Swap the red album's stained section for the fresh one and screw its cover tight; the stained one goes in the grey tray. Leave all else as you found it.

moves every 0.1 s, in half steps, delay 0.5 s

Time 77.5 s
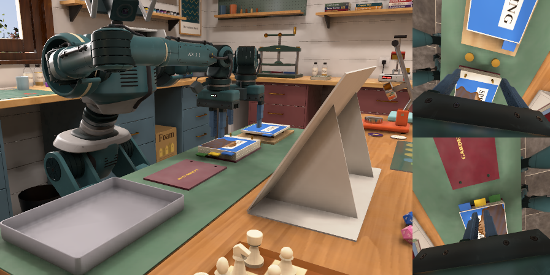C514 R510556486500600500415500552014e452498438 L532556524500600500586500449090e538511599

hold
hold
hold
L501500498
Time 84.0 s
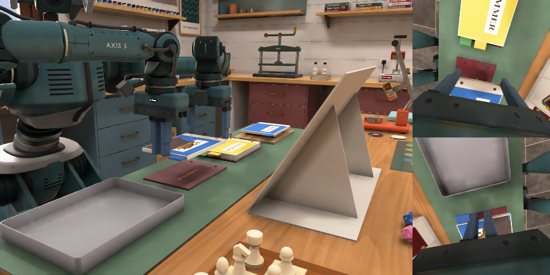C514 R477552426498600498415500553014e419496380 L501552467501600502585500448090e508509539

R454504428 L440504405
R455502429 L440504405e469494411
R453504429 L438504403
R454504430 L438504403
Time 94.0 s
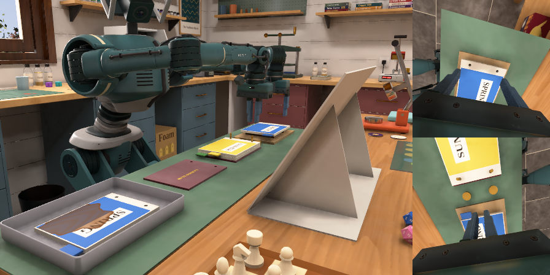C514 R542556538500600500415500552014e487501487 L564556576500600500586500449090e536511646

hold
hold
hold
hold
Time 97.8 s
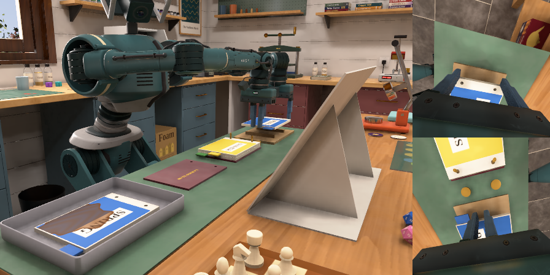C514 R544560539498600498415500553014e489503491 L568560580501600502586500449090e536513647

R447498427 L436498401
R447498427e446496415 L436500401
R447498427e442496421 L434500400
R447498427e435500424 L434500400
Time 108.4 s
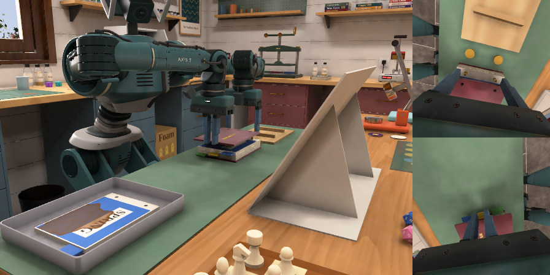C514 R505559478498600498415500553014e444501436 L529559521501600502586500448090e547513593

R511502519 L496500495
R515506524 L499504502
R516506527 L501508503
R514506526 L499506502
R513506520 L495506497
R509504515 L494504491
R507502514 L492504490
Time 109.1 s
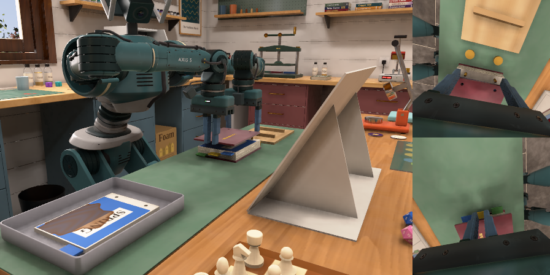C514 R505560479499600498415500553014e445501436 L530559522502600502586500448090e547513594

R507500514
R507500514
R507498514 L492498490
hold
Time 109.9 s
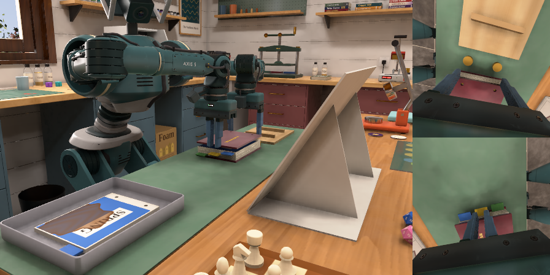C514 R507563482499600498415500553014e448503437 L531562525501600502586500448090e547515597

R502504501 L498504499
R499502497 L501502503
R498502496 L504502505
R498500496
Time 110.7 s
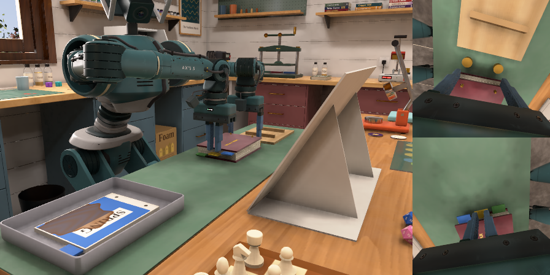C514 R507565481500600500415500553014e447504437 L532565525500600500586500448090e547516598

R500496500 L500498500
R500478500 L506484499
R499456497 L514472497
R488434485e482466495 L531476496
R479424467500500500540e464464489 L541486496500492500500
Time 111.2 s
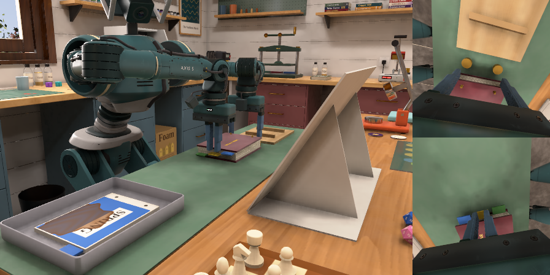C514 R507565481500600500415500553014e446504436 L532565525500600500586500448090e547516599

R464440445500500500540e439474480 L530494498500456500500
R452464431500498500540 L513500499500418500460
R454480432499498502540 L504500498500400500460
R463486443499500502540 L503500499500398500460
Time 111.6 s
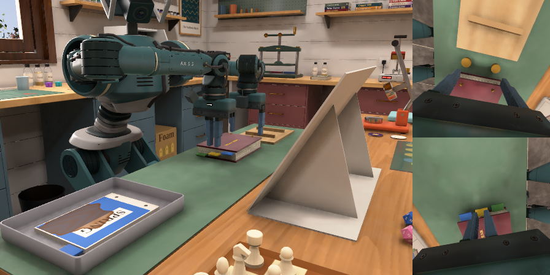C514 R506560481500600500415500553014e446502436 L533562525500600500585500448090e547515599

R472490458502500501537 L504502501500398500462e500500500
R481494471 L503500499500396500500
R489498483 L503498499500396500500
L503500499500398500500
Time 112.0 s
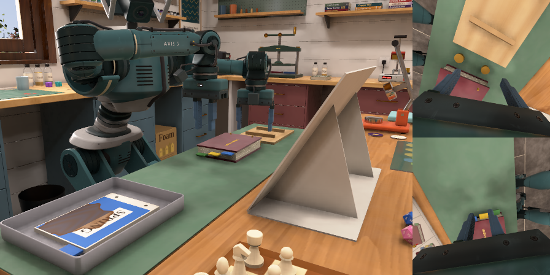C514 R499547470501600500415501552034e433497432 L540560525500600500598500478089e547514599

L504500501498398499500e501498503
L503502499498398499500
L503500499500398500500
L503500499500396500500
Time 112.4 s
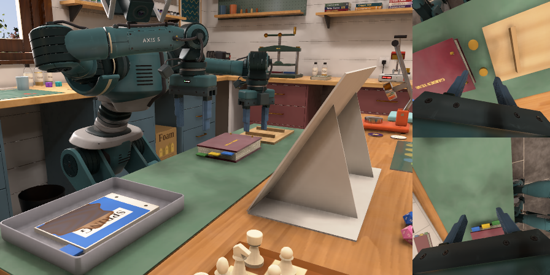C514 R492545460501600501415500552070e423498430 L540560524500600500584500554053e547515599

L503500499500396500500e500500500
L503500499500398500500
L503500499498398499500
L503500499498404499500
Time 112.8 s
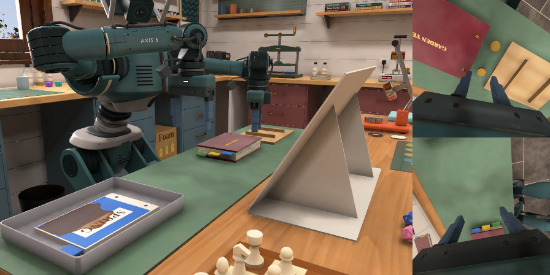C514 R492545459500600501415500552080e423498430 L541560524500600500522500598042e547515599

L504500501500440500500
L503500499500478500500
hold
hold
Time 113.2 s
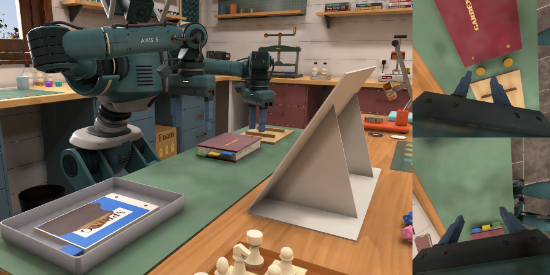C514 R492545459500600501415500552080e423498430 L542560524500600500446500584042e547516598

L502500501
hold
hold
hold
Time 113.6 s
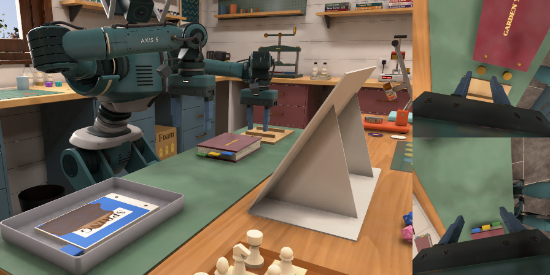C514 R492545459500600501415500552080e423498430 L542560524500600500414500551042e547517598

hold
L500516500
L500534500
L500542500
L500542500e498514506
L500534500
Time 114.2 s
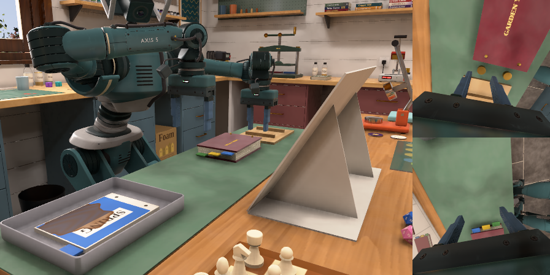C514 R492545459500600501415500552080e423498430 L542560524500600500414500551042e547517599

L499524502500500500474
L498512499
hold
L500500500
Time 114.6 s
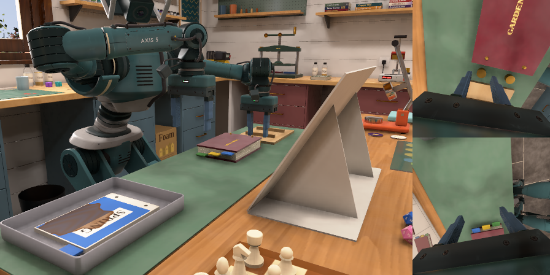C514 R492545459500600501415500552080e423498430 L542566524500600500414500551042e547520599

hold
hold
L500500500500500500492
hold
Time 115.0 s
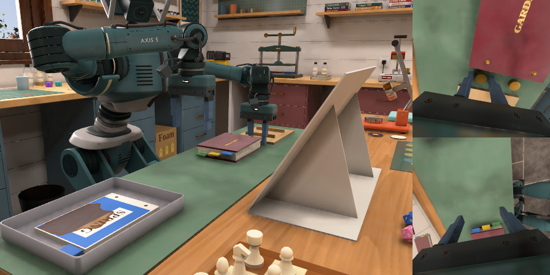C514 R492545459500600501415500552080e423498430 L542571524500600500414500551030e546522599

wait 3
L500478500
L500454500
L498432496
L494424491
L486436477500498500500
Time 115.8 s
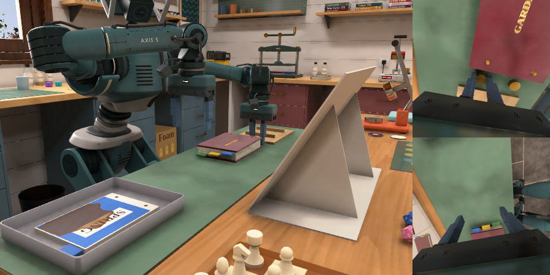C514 R492545459500600501415500552080e423498430 L542571524500600500414500551023e546522599

L478460464502496501500
L477482461502494501500e495484461
L482494469500494500500
L489500483497496501500
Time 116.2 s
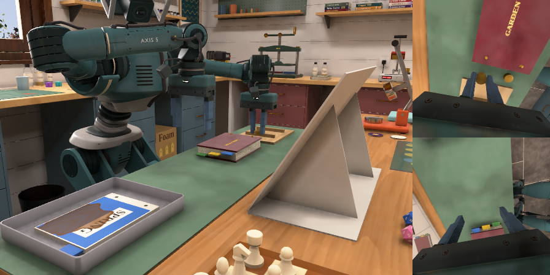C514 R492545459500600501415500552080e423498430 L542560524500600500414500551023e547518599

hold
hold
hold
hold
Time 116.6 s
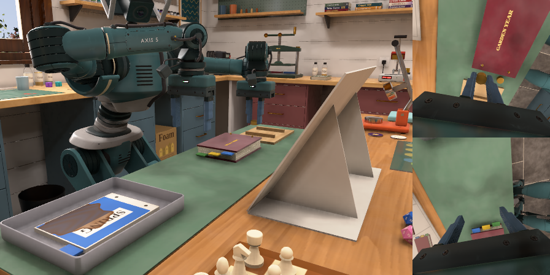C514 R492545459500600501415500552080e423498430 L538553517500600501412500548023e546513591

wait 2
L499514497
L497528493
L497534493
L499534494501500498500
L499526497
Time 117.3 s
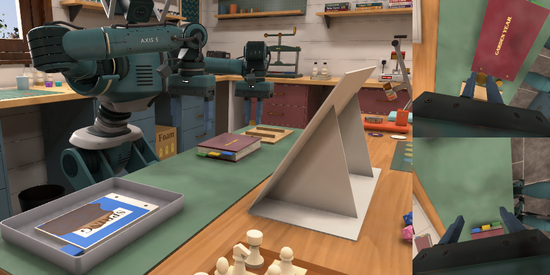C514 R492545459500600501415500552080e423498430 L537553515500600499412500547023e546513589

L500516500
hold
L500502500
hold
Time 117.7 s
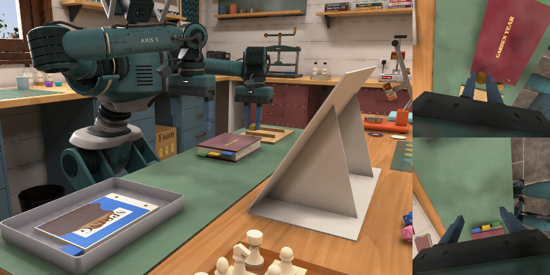C514 R492545459500600501415500552080e423498430 L536558514500600500412500547023e546515589

hold
L500498500500548500506
L500498500502598501500
L500498500502614501500e502486501
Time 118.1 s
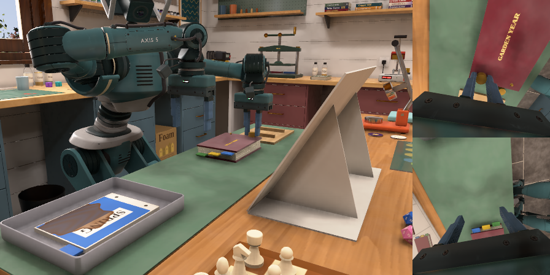C514 R492545459500600501415500552080e423498430 L536562514500600500412500547023e545517588

L500500500500616500500
L500500500500616500500
L500500500500616500500
L500500500500616500500
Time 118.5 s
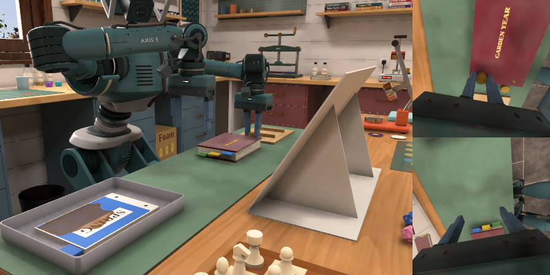C514 R492545459500600501415500552080e423498430 L536562514500600500427500568023e545517588

L500500500501616498500e501488498
L500500500501616498500
L500500500502616501500
L500500500502616501500
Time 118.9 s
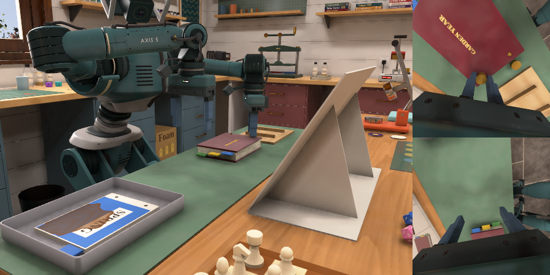C514 R492545459500600501415500552080e423498430 L536562514500600500506500600023e546516589

L498500499501616498500
L498500499500616500500e501492503
L500500500500616500500
L500500500500616500500
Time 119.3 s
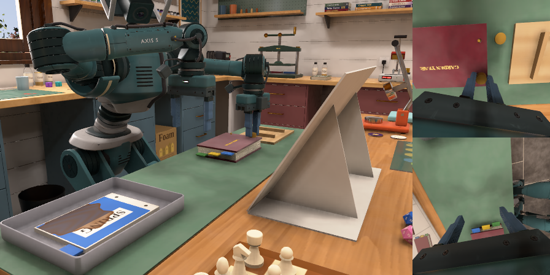C514 R492545459500600501415500552080e423499430 L536562514500600500581500559023e546514589

L500500500502616501500
L500500500501616498500
L500500500500616500500e501492503
L500500500502616501500
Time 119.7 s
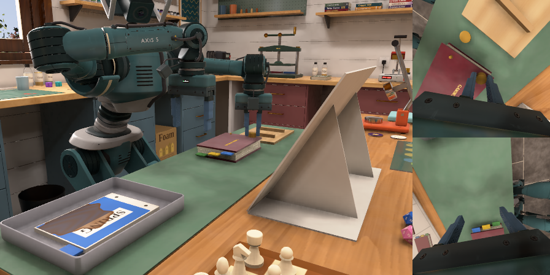C514 R492545459500600501415500552080e423498430 L536562514500600500597500475023e546514589

L500500500500614500500
L500500500500616500500
L500500500501616498500
L499500502501614498500
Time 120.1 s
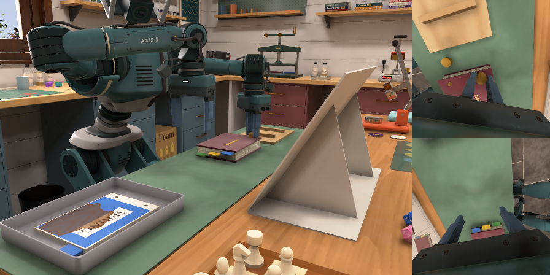C514 R492545459500600501415500552080e423498430 L537562514500600500542500409023e546514589

L499500502502616501500e501492503
L500500500502616501500
L500500500500600500510
L500500500500518500506
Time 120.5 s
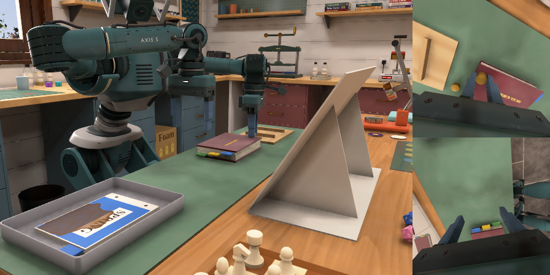C514 R492545459500600501415500552080e423498430 L537562514500600500457499410023e546513589

L500500500500430500500
L500500500500390500500e501498503
L500500500500382500500
L500500500498382499500
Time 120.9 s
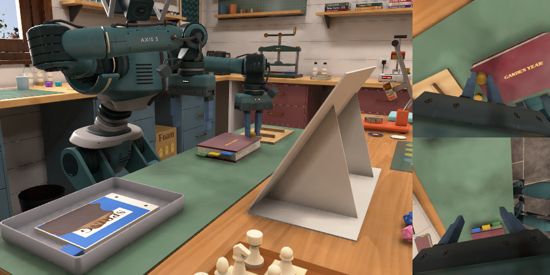C514 R492545459500600501415500552080e423497430 L536562514500600500403500474023e546512589

L500500500500384500500
L500500500500384500500e500500500
L500500500500382500500
L500500500500382500500
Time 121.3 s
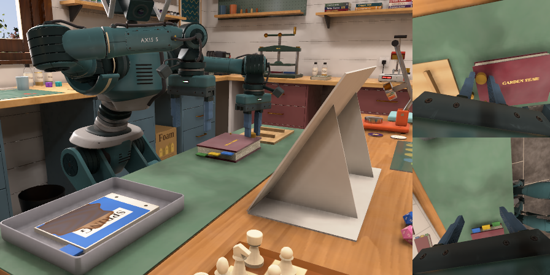C514 R492545459500600501415500552080e423497430 L536562514499600500427500432029e546512589

L500500500500382500500e500502500
L500500500500384500500
L500500500500384500500
L500500500500382500500e501498503
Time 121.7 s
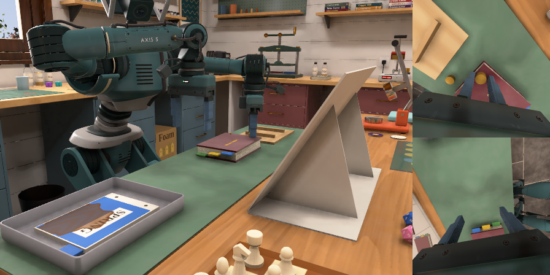C514 R492545459500600501415500552080e423497430 L536562514500600500507500400029e546513589

L500500500500382500500
L500500500500382500500
L500500500498384499500
L500500500500384500500e500502500
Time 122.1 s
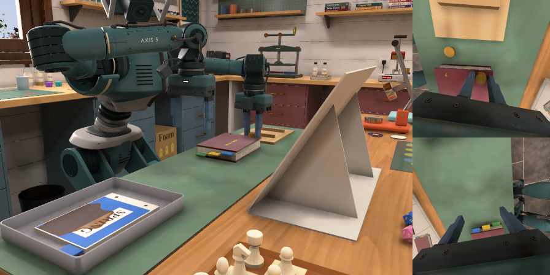C514 R492545459500600501415500552080e423498430 L536562514500600500582500443029e546514589

L500500500500382500500
L500500500500384500500
L500500500500384500500
L500500500498382499500e500500500
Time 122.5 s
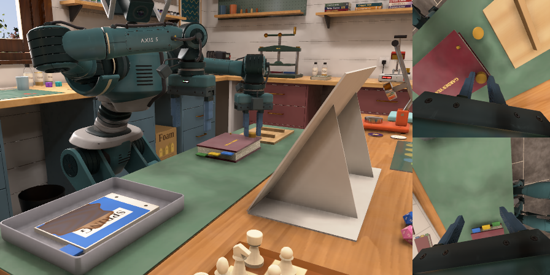C514 R492545459500600501415500552080e423498430 L536562514500600500596500529029e546514589

L500500500498382499500
L500500500498384499500
L500500500500384500500
L500500500500382500500e500502500
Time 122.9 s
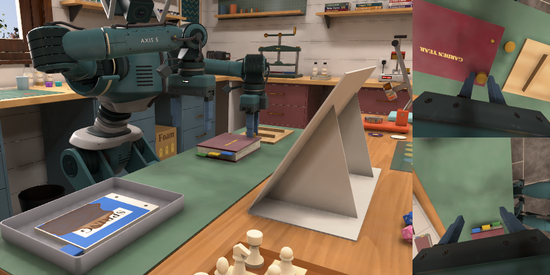C514 R492545459500600501415500552080e423498430 L536562514500600501538499592029e546515589

L500500500498400499490
L500500500500482500500
L500500500500570500500
L500500500500610500500
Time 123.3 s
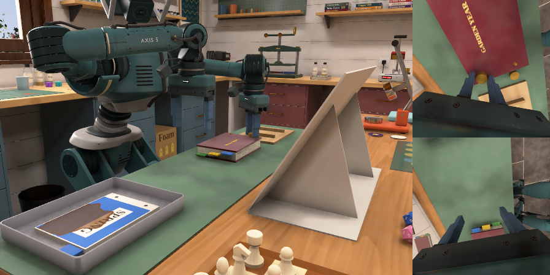C514 R492545459500600501415500552080e423498430 L536562514500600500452500588029e546516588

L500500500500616500500
L500500500502616501500e501492503
L500500500502618501500
L501500498500618500500
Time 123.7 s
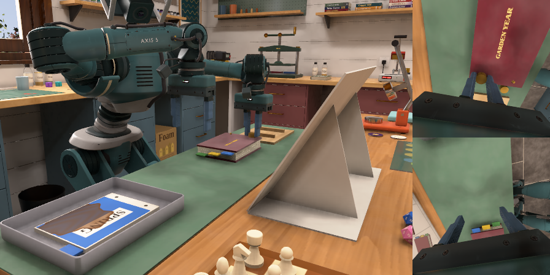C514 R492545459500600501415500552080e423498430 L536562514500600501423500564023e545517588

L501500498500616500500e502490501
L501500498500616500500
L500500500500618500500
L500500500501618498500
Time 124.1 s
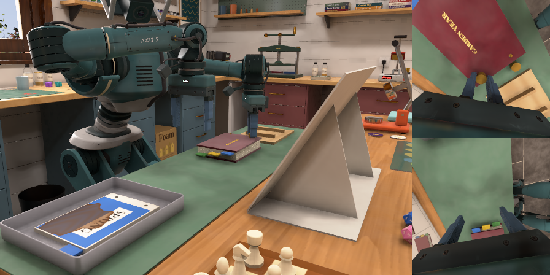C514 R492545459500600501415500552080e423498430 L536562514500600500501500600023e546516589

L500500500503616499500
L498500499502616501500e500492500
L498500499500618500500
L498500499500618500500
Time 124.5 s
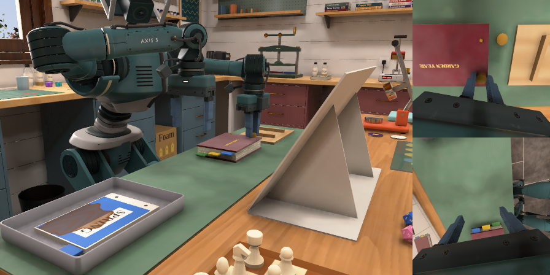C514 R492545459500600501415500552080e423498430 L536562514500600500578500562023e546515589

L498500499500618500500
L498500499500618500500e501494503
L498500499502616501500
L497500501502616501500
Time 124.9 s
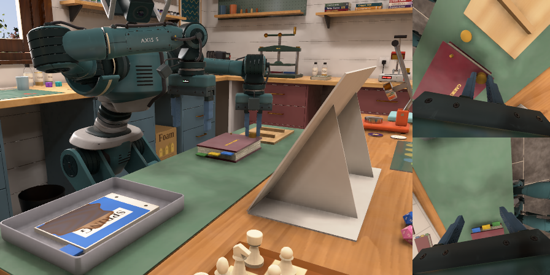C514 R492545459500600501415500552080e423498430 L537562514500600500598500479023e546514589

L497500501500618500500
L499502502500618500500
L500502500502618501500e501492503
L500502500502616501500
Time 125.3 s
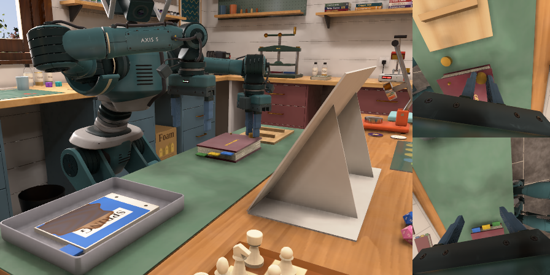C514 R492545459500600501415500552080e423498430 L537562514500600500544500410023e546513589

L499502502500616500500
L499502502500618500500
L499502502501610498500
L502502501501568498500
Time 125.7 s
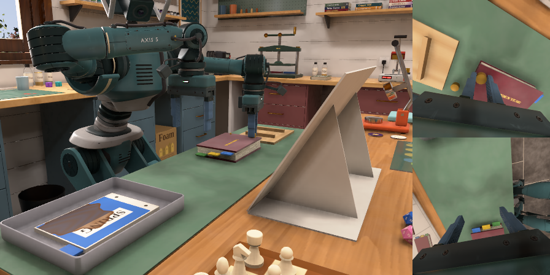C514 R492545459500600501415500552080e423498430 L536562514500600500458500409023e546513589

hold
hold
L502500501502500501500
hold
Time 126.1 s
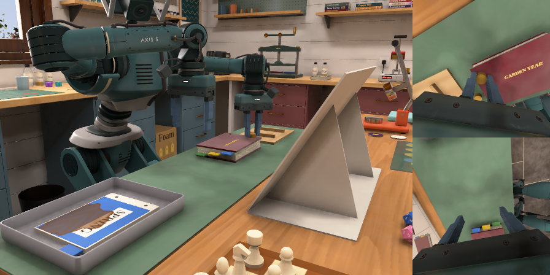C514 R492545459500600501415500552080e423497430 L536562514500600500403500475023e546512589

hold
L502500501500450500510
L502500501500400500506
L500500500500384500500
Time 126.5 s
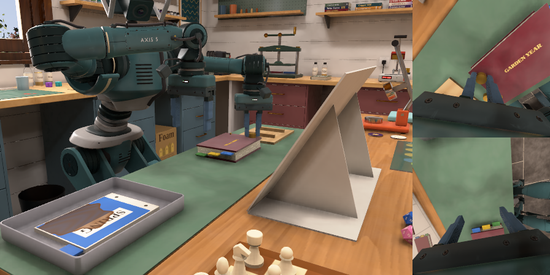C514 R492545459500600501415500552080e423497430 L536562514500600500400500495023e546512589

L500500500498384499500e500502500
L500500500498384499500
L500500500500384500500
L498500499500382500500e499502497
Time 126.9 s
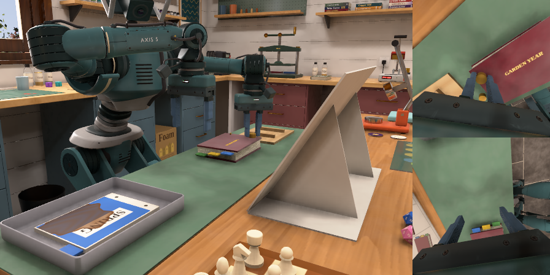C514 R492545459500600501415500552080e423497430 L536562514499600500405500469028e546513589

L498500499500382500500
L500500500500384500500
L500502500500384500500e500500500
L500500500500382500500
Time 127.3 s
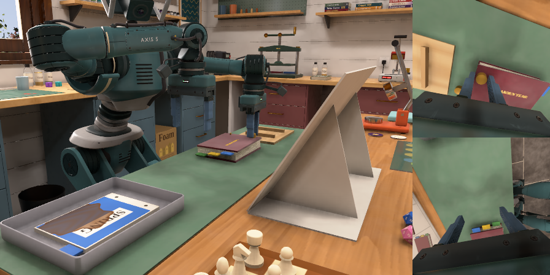C514 R492545459500600501415500552080e423497430 L537562514500600499464499407029e546514589

L500498500498382499500
L500500500498384499500
L500500500500384500500
L500502500499384502500
